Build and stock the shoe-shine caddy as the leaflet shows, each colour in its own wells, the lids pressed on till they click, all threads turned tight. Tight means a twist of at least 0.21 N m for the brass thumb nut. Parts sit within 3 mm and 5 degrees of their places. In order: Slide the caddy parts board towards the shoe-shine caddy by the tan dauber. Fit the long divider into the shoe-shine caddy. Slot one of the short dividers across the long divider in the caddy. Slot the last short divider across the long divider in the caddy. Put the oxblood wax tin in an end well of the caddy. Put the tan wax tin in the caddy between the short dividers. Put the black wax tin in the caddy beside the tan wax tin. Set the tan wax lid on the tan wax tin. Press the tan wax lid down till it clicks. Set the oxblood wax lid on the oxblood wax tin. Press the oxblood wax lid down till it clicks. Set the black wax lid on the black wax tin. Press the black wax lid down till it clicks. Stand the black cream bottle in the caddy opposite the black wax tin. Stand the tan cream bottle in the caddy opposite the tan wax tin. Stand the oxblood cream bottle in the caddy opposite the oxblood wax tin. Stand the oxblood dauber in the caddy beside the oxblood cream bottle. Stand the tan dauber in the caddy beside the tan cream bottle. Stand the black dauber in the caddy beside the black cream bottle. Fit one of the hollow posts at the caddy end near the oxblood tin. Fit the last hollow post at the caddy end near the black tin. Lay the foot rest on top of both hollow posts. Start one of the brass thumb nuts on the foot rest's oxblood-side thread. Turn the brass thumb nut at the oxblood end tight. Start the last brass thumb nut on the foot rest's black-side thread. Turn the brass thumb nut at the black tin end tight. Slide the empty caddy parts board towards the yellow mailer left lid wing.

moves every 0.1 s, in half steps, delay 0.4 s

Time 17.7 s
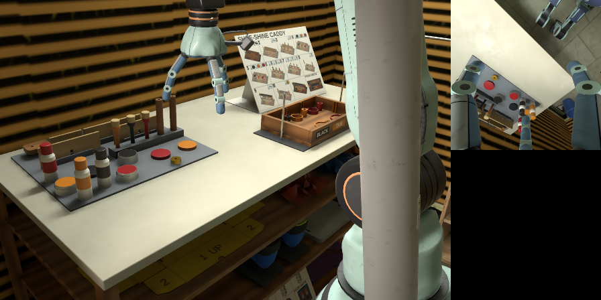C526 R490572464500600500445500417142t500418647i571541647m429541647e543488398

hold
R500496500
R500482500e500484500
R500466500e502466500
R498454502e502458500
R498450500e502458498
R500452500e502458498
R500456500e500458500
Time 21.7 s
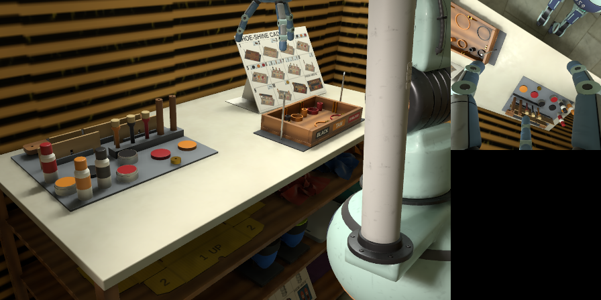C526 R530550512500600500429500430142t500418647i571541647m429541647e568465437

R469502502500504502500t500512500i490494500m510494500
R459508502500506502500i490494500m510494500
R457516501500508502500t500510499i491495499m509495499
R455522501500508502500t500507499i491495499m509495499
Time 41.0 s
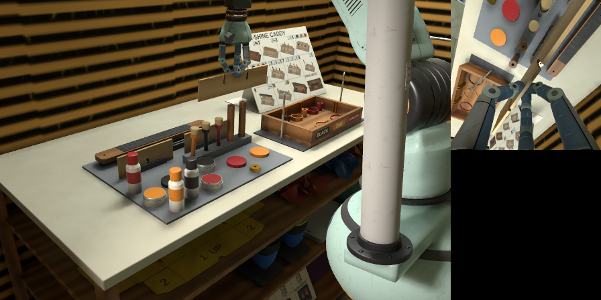C526 R512581549500600500427500569001t500488646i505504645m495504645e548489476

R597486546
R596486548
R594488548
R594488548
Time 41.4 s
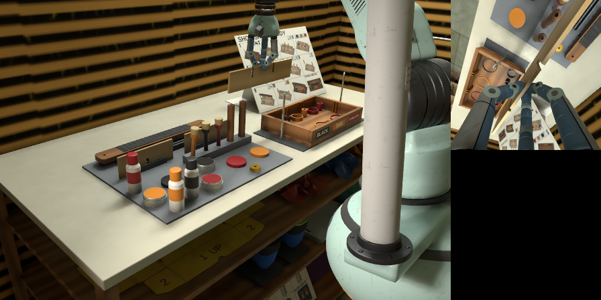C526 R532578560500600500427500569001t500488646i505504645m495504645e556489480

R596494548
R594502548
R583518542
R567536532
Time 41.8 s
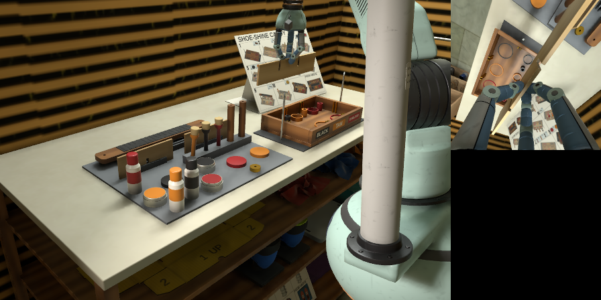C526 R554575570500600500427500569001t500488646i505504645m495504645e564491485

R543558521
R522574513
R509578506
R504574503
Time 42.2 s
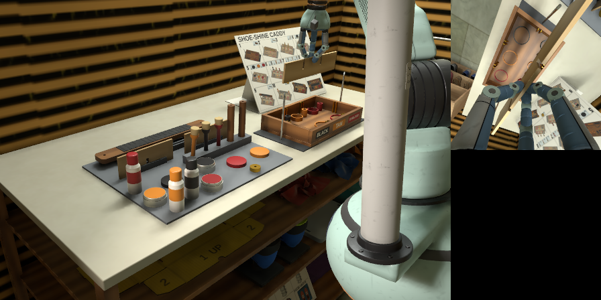C526 R573577580500600499427500569001t500488646i505504645m495504645e573498493

R500562500
R498548498
R498534498
R500522500
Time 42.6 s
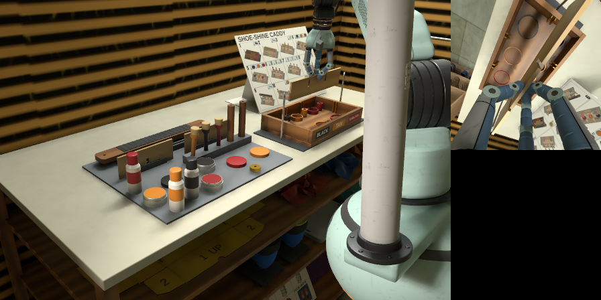C526 R578593582500600500427500569001t500488646i505504645m495504645e576505498

R500512500
R500504500
hold
hold
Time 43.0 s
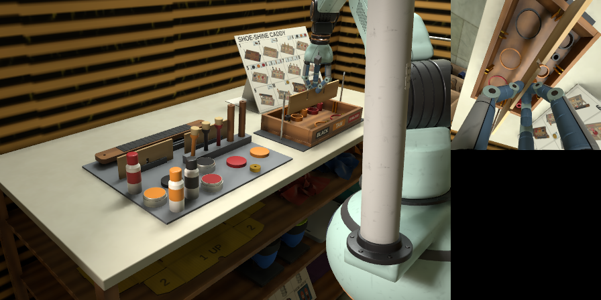C526 R578602582500600500427500569001t500488646i505504645m495504645e575509500

hold
R500500500500500498500
R500500500498500498500
R500502498497500495500
R500502498497500495500
R500504500
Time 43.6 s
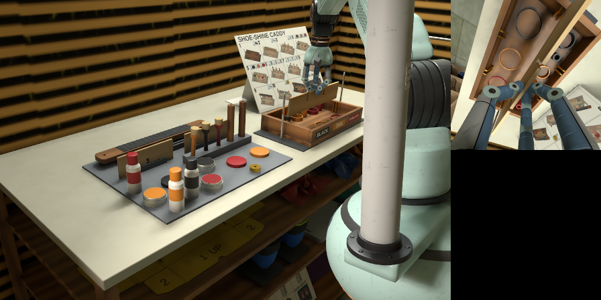C526 R578604582500600500427500569001t500488646i505504645m495504645e575509501

R500508500
R500510500
R500510500
R500510500
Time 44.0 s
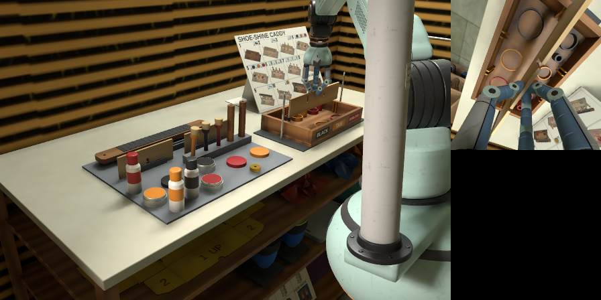C526 R578604582503600498427504569001t500488646i505504645m495504645e575510501

R500508500
R500508500
R500506500
R500506500
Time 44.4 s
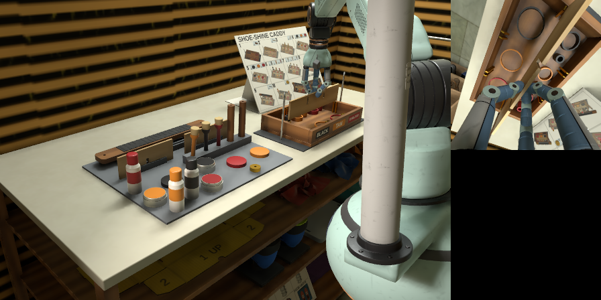C526 R578606582503600498427504569001t500488646i505504645m495504645e575511502

R500506500
R500508500
R500508500
R500510500
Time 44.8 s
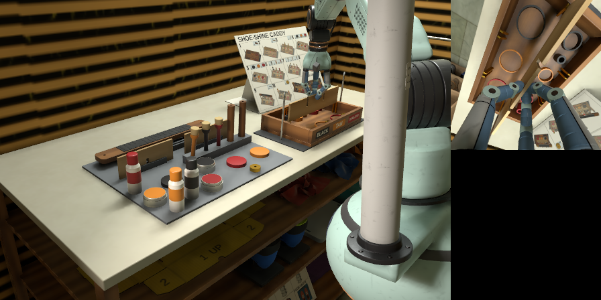C526 R578608582503600498427504569001t500488646i505504645m495504645e575512502

R500512500
R500512500
R500510500
R500510500
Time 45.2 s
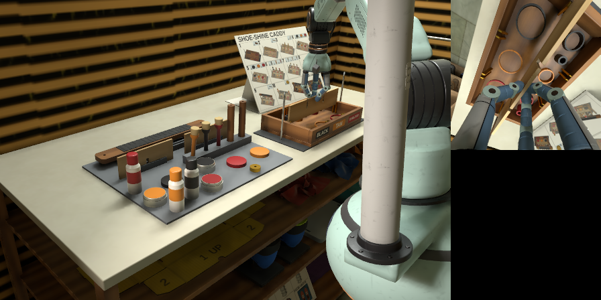C526 R578610582503600498427504569001t500488646i505504645m495504645e575513503

R500512500
R500512500
R500510500
R500510500
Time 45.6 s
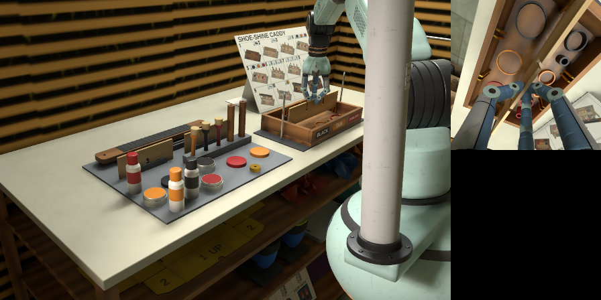C526 R578612582503600498427504569001t500488646i505504645m495504645e575514503

R500510500
R500510500
R500510500
R500510500
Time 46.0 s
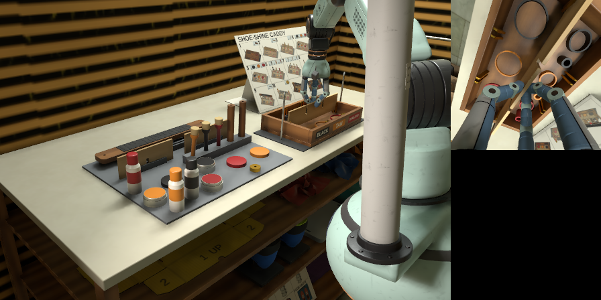C526 R578615582503600498427504569001t500488646i505504645m495504645e575515504

hold
Rt500511495i488492492m512492492
Rt500501500i499500500m501500500
Rt500498500i502501500m498501500
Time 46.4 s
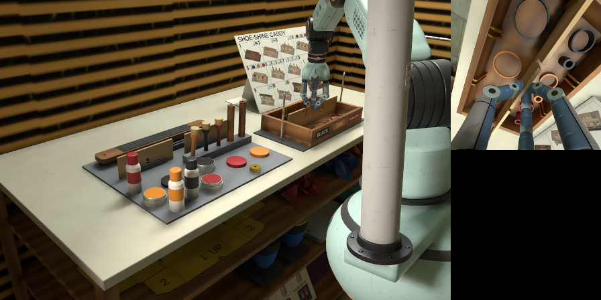C526 R578617582503600498427504569001t500488646i505504645m495504645e574516504

Rt500496500i503502500m497502500
Rt500497499i503501499m497501499
Rt500498499
Rt500500499i504502500m497501500
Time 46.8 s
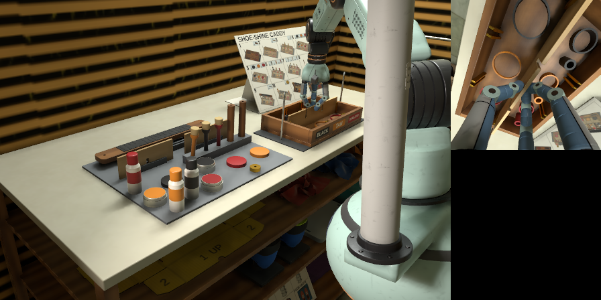C526 R578618582503600498427504569002t500487647i505505646m494505646e574517505

Rt500501500i504502501m496501501
Ri504501501
Rm497501501
Ri502500500
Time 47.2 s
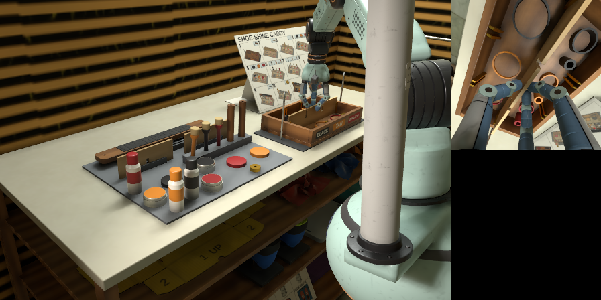C526 R578618582503600498427504569009t500484647i508506646m491506645e574517505

hold
Ri501500500
R500490500
R500474500
R500454498t500496500i504502500m496502500
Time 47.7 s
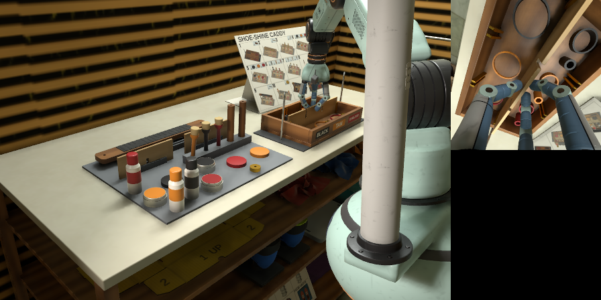C526 R578618582503600498427504569015t500484646i513508646m487508646e574517505

R496436497
R488424491t500496500
R475412483
R459416471
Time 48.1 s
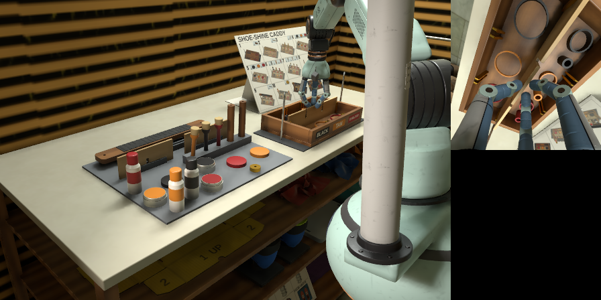C526 R578615582503600498427504569015t500484646i514508646m487508646e575515504

R441426459
R427446450
R420464445
R416478442500500502500
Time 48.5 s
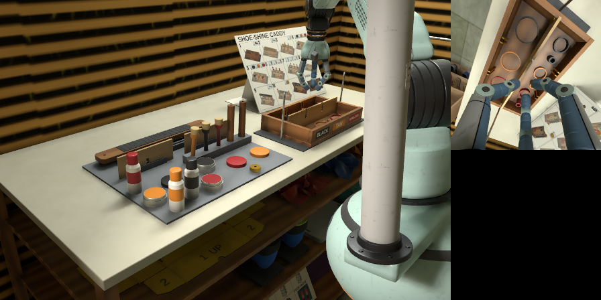C526 R575599580503600498427504569023t500480646i517510646m483510646e573506499

R413490439
R413498439
R411506439
R413512439
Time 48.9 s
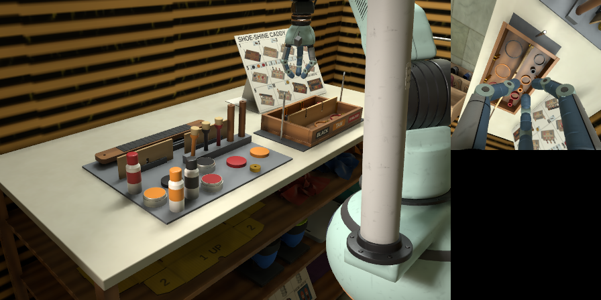C526 R557586568504600499427503569024t500480646i517510646m483510646e566494489

R413514439500500502500
R411514439
R413516439
R414518441500502502500
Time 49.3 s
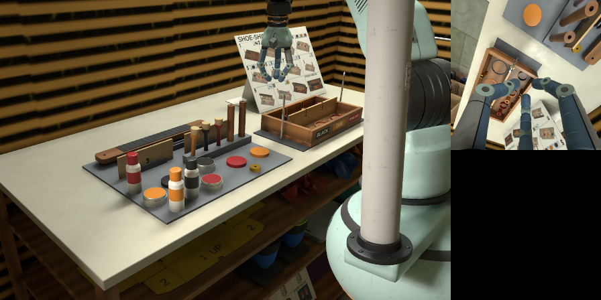C526 R538586555503600499427503569024t500480646i517510646m483510646e559487479

R412516441
R412514441500500502500
R414516439
R413518439
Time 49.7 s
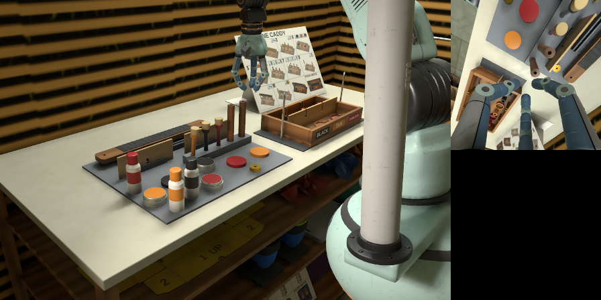C526 R521589543503600499427502569024t500480646i517510646m483510646e552485473

R412516441500500502500
R412516441
R414516439500500502500
R413516439
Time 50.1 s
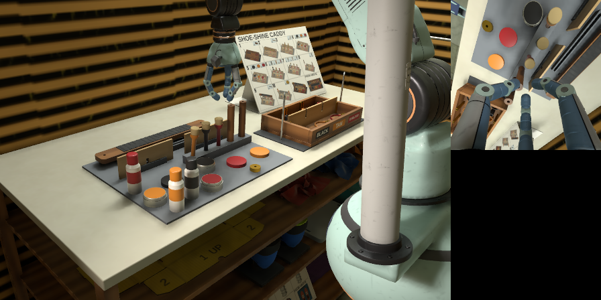C526 R499593528502600500428502569024t500480646i517510646m483510646e544485468

R413516439
R413518439500500502500
R412518441
R414516441
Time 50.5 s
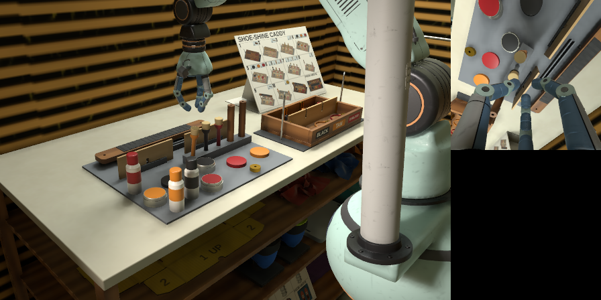C526 R482596516502600500428502569024t500480646i517510646m483510646e535488464

R416516442
R425520448
R436528454
R450534465500500502500
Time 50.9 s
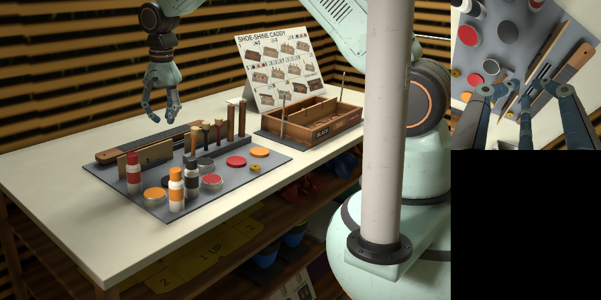C526 R463600503502600500428501569024t500480646i517510646m483510646e525494461

R468536479
R482534488
R493528494
R498516498
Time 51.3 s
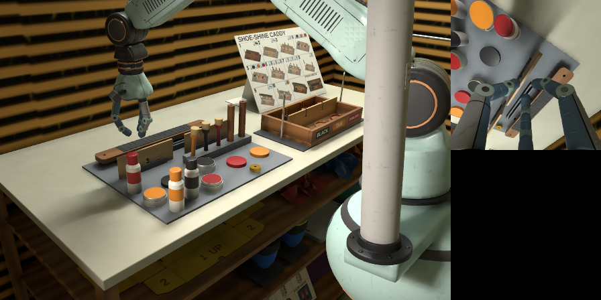C526 R445605490501600500428501569024t500480646i517510646m483510646e515502457

R500506500
hold
hold
hold
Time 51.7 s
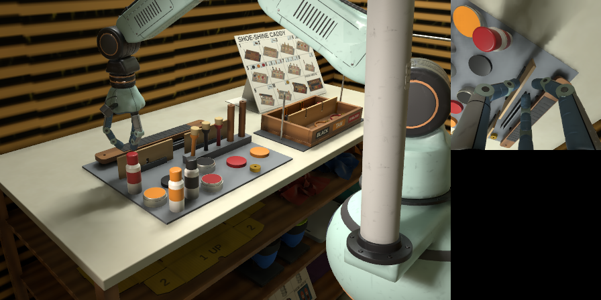C526 R441612488501600500428501569024t500480646i517510646m483510646e510507456

hold
R500510500
R500522500502498502500
R500528502
R500526500500500500500
R500520500
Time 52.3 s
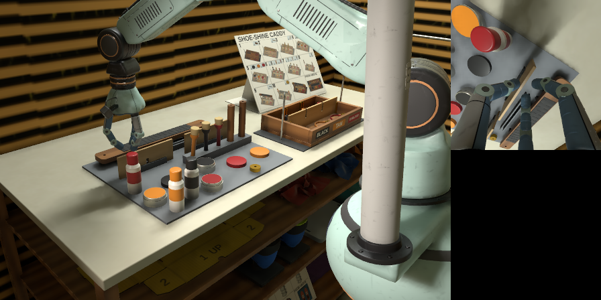C526 R441613488501600500428500569024t500480646i517510646m483510646e510507456

R500514500
hold
R500502500
Rt500505500i496498500m504498500
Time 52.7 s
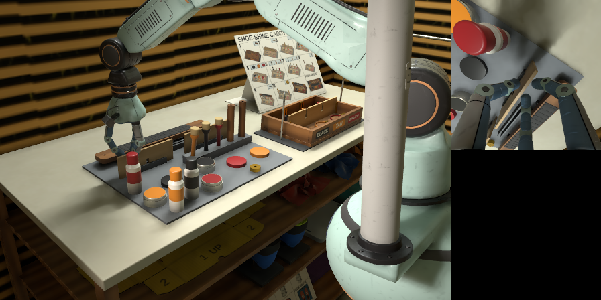C526 R441618488500600500427500569024t500480646i517510646m483510646e509510457

hold
Rt500505500
Rt500505500i496498500m504498500
Rt500505500i496498500m504498500
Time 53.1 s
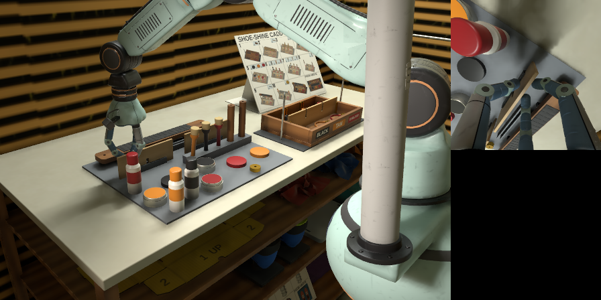C526 R441620488500600500427500569024t500480646i517510646m483510646e509511457

Rt500505500i496498500m504498500
Rt500499500i496497500m504497500
Rt500499500i496497500m499500500
Rt500499499i495496499
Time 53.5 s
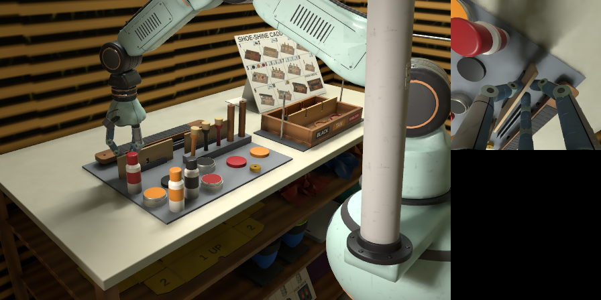C526 R441620488500600500427500569013t500487647i513508646m487507646e509511457

Ri495496499
Ri495496499
Rt500509496i491494494m510494495
Rt500517491i482489486m520488487
